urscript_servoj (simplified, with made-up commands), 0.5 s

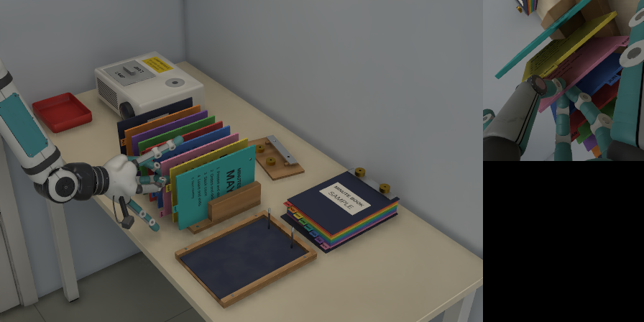R joints 43 60 98 133 54 106, 671 -366 870, 94 -7 -34, 7 100 0, 2, tips 0 -9 146, 108 -35 134, 6 7 147, -6 7 146, -108 -35 134. Torso joints 708. Base. Camera 1 -1399 1756, 54 62 -57, 76 -65 1
servoj([0.7489, 1.0456, 1.7139, 2.3267, 0.9392, 1.8578])
rq_move(252)
set_thumb([0.000, -0.009, 0.146])
set_index([0.108, -0.035, 0.134])
set_middle([0.006, 0.007, 0.147])
set_ring([-0.006, 0.007, 0.146])
set_little([-0.108, -0.035, 0.134])
set_torso([0.708])
set_base([0.000, 0.000, 0.0000])

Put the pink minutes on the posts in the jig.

servoj([0.7739, 0.9467, 1.8120, 2.2988, 0.9459, 1.8660])
rq_move(223)
set_thumb([0.000, 0.019, 0.125])
set_index([0.101, -0.032, 0.139])
set_middle([-0.010, -0.014, 0.127])
set_ring([0.011, -0.015, 0.127])
set_little([-0.101, -0.032, 0.139])
